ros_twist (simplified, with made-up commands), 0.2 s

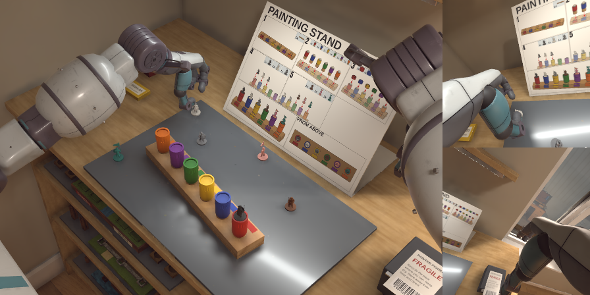R 705 -207 400, 12 1 -99, 99 -10 12, 119, tips 21 -14 152, 30 130 154, 6 130 155. L 741 433 65, 12 -17 -98, -90 -44 -3, 21, tips 24 -29 133, 25 -87 135, 9 -55 93. Camera 55 -473 997, 46 55 -70, 76 -65 0

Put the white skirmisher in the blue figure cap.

right_twist: {linear: {x: 0.000, y: 0.000, z: 0.000}, angular: {x: 0.00, y: 0.00, z: 0.00}}
right_gripper: {position: 0.119}
right_thumb: {thumb_x: 0.000, thumb_y: 0.000, thumb_z: 0.000}
right_index: {index_x: 0.000, index_y: 0.000, index_z: 0.000}
right_middle: {middle_x: 0.000, middle_y: 0.000, middle_z: 0.000}
left_twist: {linear: {x: 0.010, y: 0.024, z: -0.019}, angular: {x: 0.04, y: 0.02, z: -0.02}}
left_gripper: {position: 0.021}
left_thumb: {thumb_x: 0.000, thumb_y: 0.000, thumb_z: 0.000}
left_index: {index_x: 0.000, index_y: 0.000, index_z: 0.000}
left_middle: {middle_x: 0.000, middle_y: 0.000, middle_z: 0.000}
